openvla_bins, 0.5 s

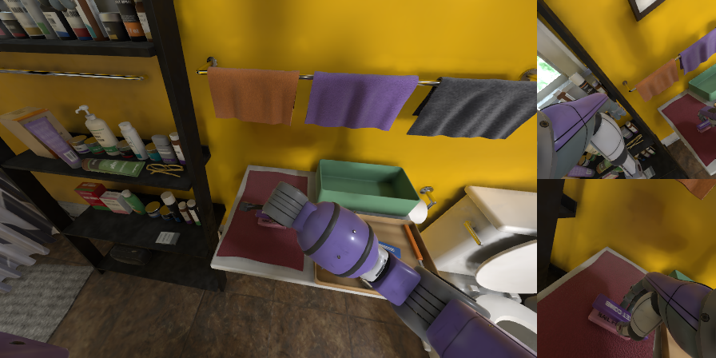R 22 111 560, -7 70 71, 18 -69 70, 22, tips 15 28 124, 24 65 125, 6 65 125, -10 43 56. L -270 -188 183, 0 71 70, -16 69 -70, 96, tips 15 12 123, 21 -106 124, 4 -106 125, -13 -107 122. Base. Head 9 45. Camera 533, 0 -71 -70

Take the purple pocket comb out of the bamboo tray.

66 124 136 126 134 117 19 128 128 128 128 128 128 128 128 128 128 128 128 128 128 128 128 128 128 255 128 128 128 128 128 128 128 128 128 128 128 128 128 128 128 128 128
